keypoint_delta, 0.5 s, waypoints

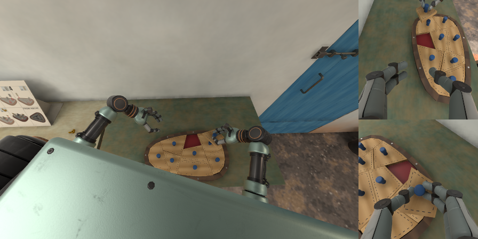R 201 667 287, -54 77 34, 52 -1 85, 13, tips 0 -14 145, 12 16 146, -12 15 146. L -113 615 329, 63 77 -2, -3 0 -100, 43, tips 0 31 146, 12 -30 147, -12 -30 147. Base. Camera 776, 0 86 51, 100 0 0

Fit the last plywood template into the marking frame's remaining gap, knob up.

R500500500506500512493500489t500516493i500487495m500487495 L500500501500500495500501504t500501500i500499500m500500500 B500477560
